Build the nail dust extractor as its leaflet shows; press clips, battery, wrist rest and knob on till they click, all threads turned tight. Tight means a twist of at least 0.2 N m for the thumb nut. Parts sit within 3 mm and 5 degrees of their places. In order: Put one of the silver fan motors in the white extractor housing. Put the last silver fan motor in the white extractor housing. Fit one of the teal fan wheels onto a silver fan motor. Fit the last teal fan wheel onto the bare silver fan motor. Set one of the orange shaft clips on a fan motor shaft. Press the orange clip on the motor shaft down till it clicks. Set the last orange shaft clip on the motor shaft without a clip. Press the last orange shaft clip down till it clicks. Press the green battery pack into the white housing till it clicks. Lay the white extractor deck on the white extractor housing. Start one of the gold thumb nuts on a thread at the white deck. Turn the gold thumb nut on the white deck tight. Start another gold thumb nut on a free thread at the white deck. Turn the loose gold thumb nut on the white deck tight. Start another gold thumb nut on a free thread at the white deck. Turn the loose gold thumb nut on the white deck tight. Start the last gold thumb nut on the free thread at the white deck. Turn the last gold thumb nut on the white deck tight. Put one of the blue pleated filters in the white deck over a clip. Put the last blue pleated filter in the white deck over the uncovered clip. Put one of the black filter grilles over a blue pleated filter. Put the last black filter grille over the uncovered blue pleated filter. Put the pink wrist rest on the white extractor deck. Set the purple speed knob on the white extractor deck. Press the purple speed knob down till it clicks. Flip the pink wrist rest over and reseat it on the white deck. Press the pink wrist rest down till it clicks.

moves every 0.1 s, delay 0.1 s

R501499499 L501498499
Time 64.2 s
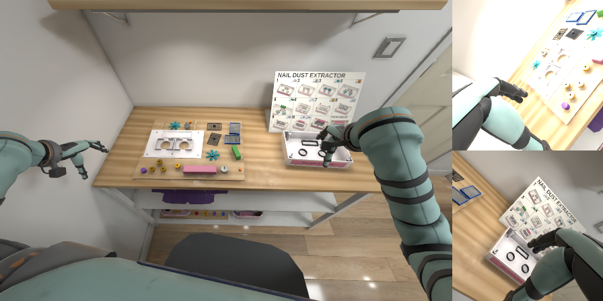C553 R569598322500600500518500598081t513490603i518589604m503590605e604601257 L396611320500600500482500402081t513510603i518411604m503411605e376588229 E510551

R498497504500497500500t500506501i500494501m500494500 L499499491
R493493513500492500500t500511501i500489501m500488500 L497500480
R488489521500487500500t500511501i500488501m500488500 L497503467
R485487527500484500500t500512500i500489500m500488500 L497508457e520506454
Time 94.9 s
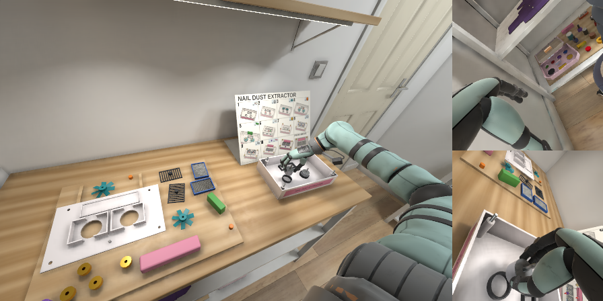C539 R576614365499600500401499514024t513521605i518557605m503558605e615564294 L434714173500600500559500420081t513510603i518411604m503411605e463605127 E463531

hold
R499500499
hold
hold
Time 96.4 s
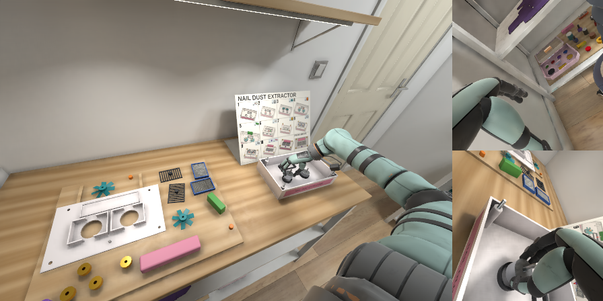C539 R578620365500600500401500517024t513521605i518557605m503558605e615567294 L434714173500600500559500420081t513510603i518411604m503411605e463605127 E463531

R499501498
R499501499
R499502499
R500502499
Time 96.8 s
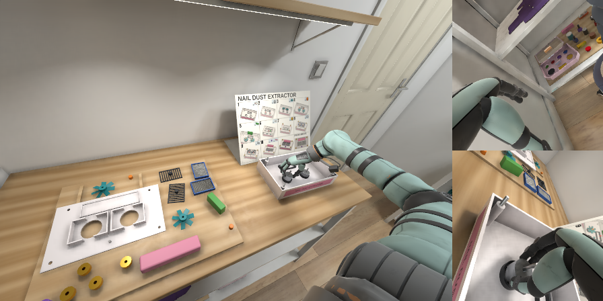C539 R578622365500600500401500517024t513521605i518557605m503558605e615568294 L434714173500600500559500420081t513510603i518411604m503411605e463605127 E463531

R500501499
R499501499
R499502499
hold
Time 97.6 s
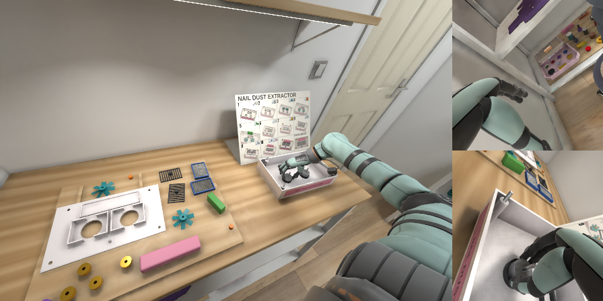C539 R578624365500600500401500517024t513521605i518557605m503558605e614570294 L434714173500600500559500420081t513510603i518411604m503411605e463605127 E463531

R499489499
R499490499
R499491499
hold
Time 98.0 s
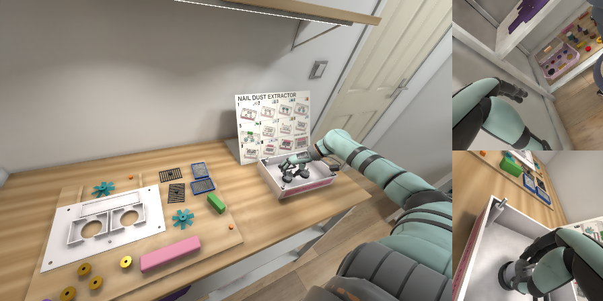C539 R578620365500600500401500517024t513521605i518557605m503558605e615568293 L434714173500600500559500420081t513510603i518411604m503411605e463605127 E463531

hold
hold
R500500499
R500503499
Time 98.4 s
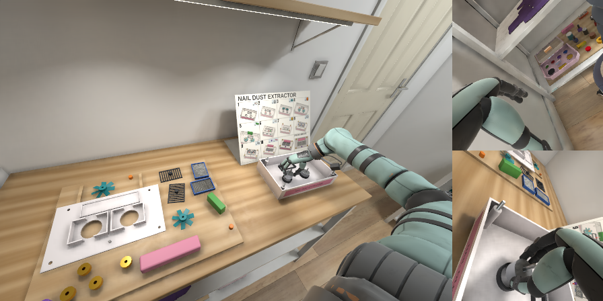C539 R578619365500600500401500517024t513521605i518557605m503558605e615567293 L434714173500600500559500420081t513510603i518411604m503411605e463605127 E463531

R500503499
R500502499
R500502499
R499501499
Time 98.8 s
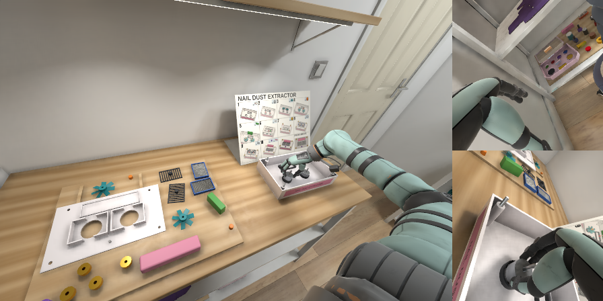C539 R578621365500600500401500517024t513521605i518557605m503558605e615568293 L434714173500600500559500420081t513510603i518411604m503411605e463605127 E463531

R499501499
R499502499
R499502500
R500501500
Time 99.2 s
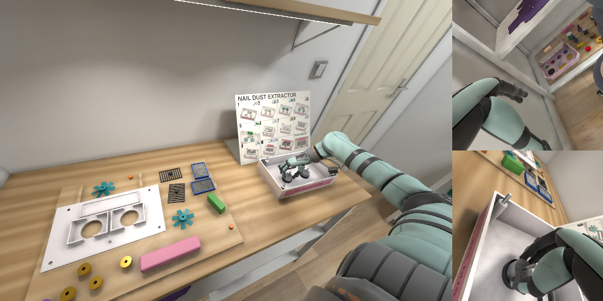C539 R578623365500600500401500517024t513521605i518557605m503558605e615569293 L434714173500600500559500420081t513510603i518411604m503411605e463605127 E463531

R500500499
hold
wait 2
Rt502514497i499491498m501495499
Rt500499500i500499500m500499500
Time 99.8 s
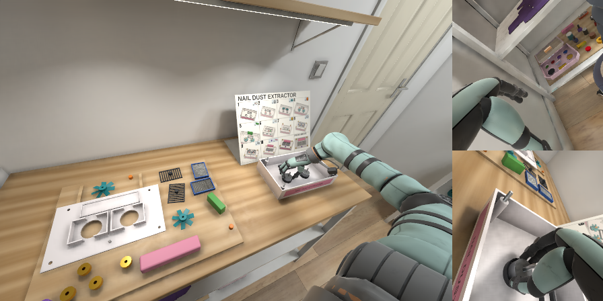C539 R578624365500600500401500517024t513521605i518557605m503558605e614570294 L434714173500600500559500420081t513510603i518411604m503411605e463605127 E463531

Ri500501500m500501500
Rt500499500i500502500m500502500
Rt500499500i500502500m500502500
Rt500498500i500503500m500503500
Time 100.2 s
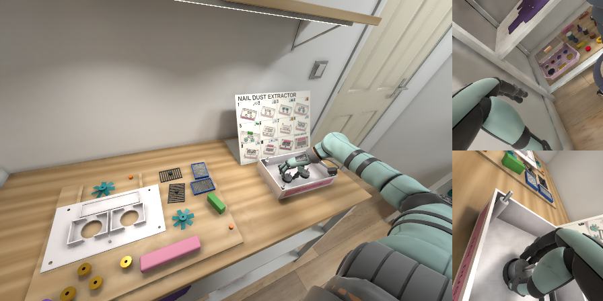C539 R578624365500600500401500517029t513518605i518560605m503560605e614570294 L434714173500600500559500420081t513510603i518411604m503411605e463605127 E463531

Rt500492500i500508500m500508500
Rt500494500i500506500m500506500
hold
hold
hold
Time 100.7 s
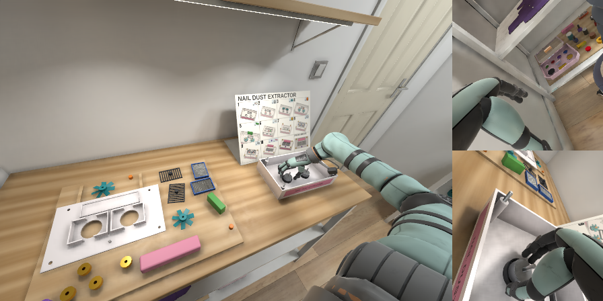C539 R578624365500600500401500517042t513512605i518566605m503566606e614570294 L434714173500600500559500420081t513510603i518411604m503411605e463605127 E463531

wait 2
R500497499
R500496499
R499493499
R498488499
R498482499
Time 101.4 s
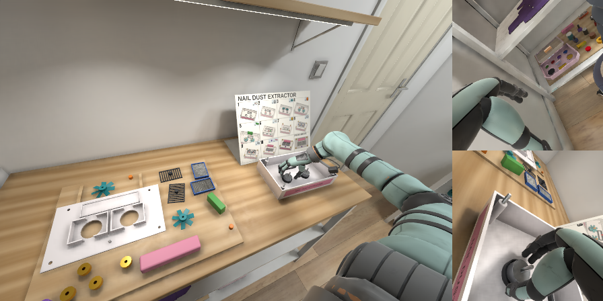C539 R578622365500600500401500517042t513512605i518566605m503566606e614569293 L434714173500600500559500420081t513510603i518411604m503411605e463605127 E463531

R492477495500497500500
R481473490500491500500
R470476484500487500500
R461486480500484501500
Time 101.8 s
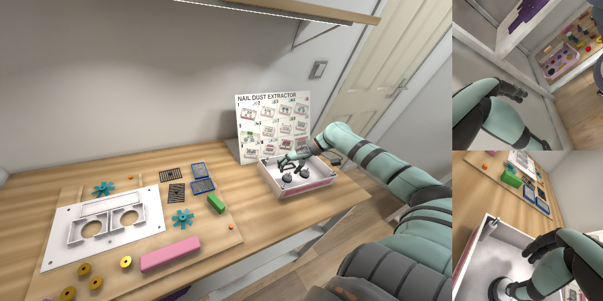C539 R572613362500600500400500508042t513512605i518566605m503566606e615564294 L434714173500600500559500420081t513510603i518411604m503411605e463605127 E463531

R456494478500483501500e495494509
R454498477500483500500 L500499500
R454500476500483500500
R454502476499483501500
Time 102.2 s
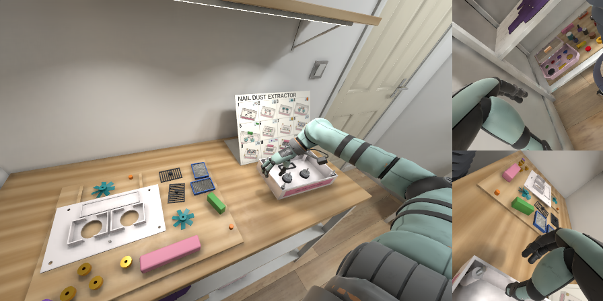C539 R553611353501600501402501483042t513512605i518566605m503567606e613561297 L434714173500600500559500420081t513510603i518411604m503411605e463605127 E463531

R454502476499482501500
R454502476500482501500
R454502476500483501500
R454502477500483501500
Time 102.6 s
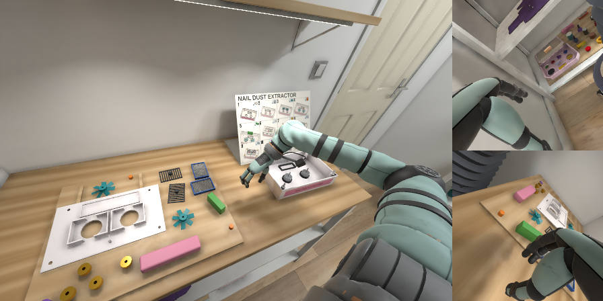C539 R533612343500600500410501457042t513512605i518566605m503567606e607562305 L434714173500600500559500420081t513510603i518411604m503411605e463605127 E463531

R454501477500483501500
R454501476500483501500
R454502476500483501500
R454502476500483501500
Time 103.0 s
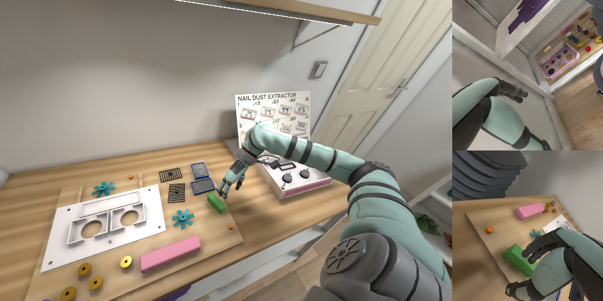C539 R514614333500600500424500436042t513512605i518566605m503567606e596570316 L434714173500600500559500420081t513510603i518411604m503411605e463605127 E463531

R454501477500483501500
R455501477500483501500
R458501477500484500500
R463501480500486500500
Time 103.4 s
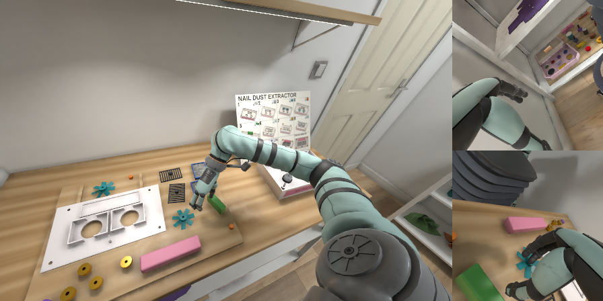C539 R494615323500600500443500418042t513512605i518566605m503567606e577578325 L435714173500600500559500420081t513510603i518411604m503411605e463605127 E463531

R470500483500488501500
R478500487500491501500
R486500492500495501500
hold
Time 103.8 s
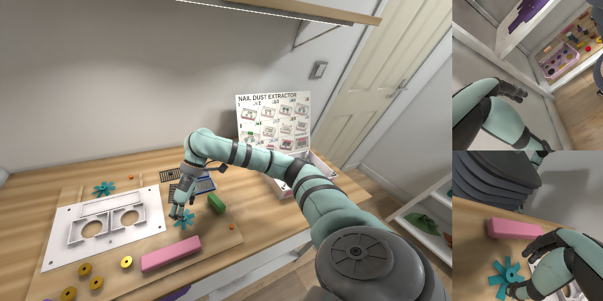C539 R482616317500600500457500410042t513512605i518566605m503567606e561582328 L435714173500600500559500420081t513510603i518411604m503411605e464604127 E463531

R500498499
R501498499500500500500
hold
hold
hold
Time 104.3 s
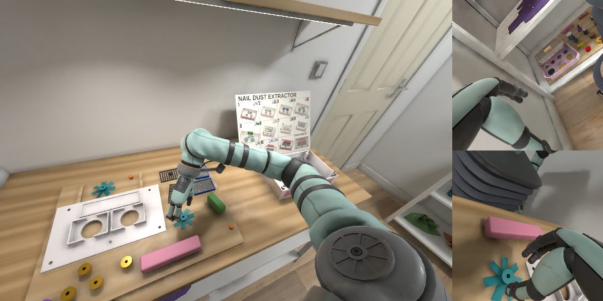C539 R481616316500600500458500409042t513512605i518566605m503567606e559582329 L435714173500600500559500420081t513510603i518411604m503411605e463604127 E463531

hold
R502499500
hold
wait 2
R500503499t500506500i500495500m500495500
